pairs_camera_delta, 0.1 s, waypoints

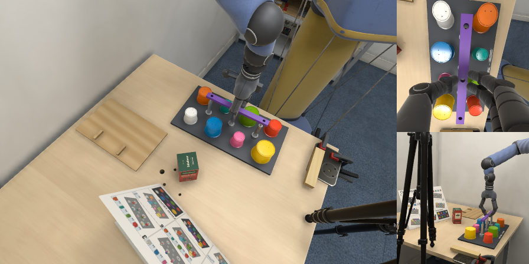R 149 -97 797, -5 45 89, 49 -77 41, 17, tips 0 -20 176, 15 19 178, -15 19 178. Base. Camera 783, 7 -49 -87

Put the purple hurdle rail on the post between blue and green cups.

position x=+0 y=+3 z=+5 grip=-15 thumb thumb_x=+0 thumb_y=+11 thumb_z=-4 index index_x=+0 index_y=-9 index_z=-3 middle middle_x=+0 middle_y=-9 middle_z=-3
